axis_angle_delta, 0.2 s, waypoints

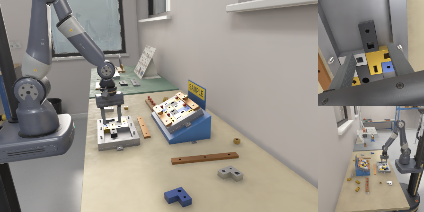R 346 -5 74, 1 0 -100, -100 -10 -1, 54. Base. Camera 320 -981 457, 22 92 -32, 97 -25 -3

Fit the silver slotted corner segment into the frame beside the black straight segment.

position: -0.2 5.7 2.4; rotation: 0.00 0.00 1.00 11.0; gripper: 8.6
base: 0.0 0.0 0.0
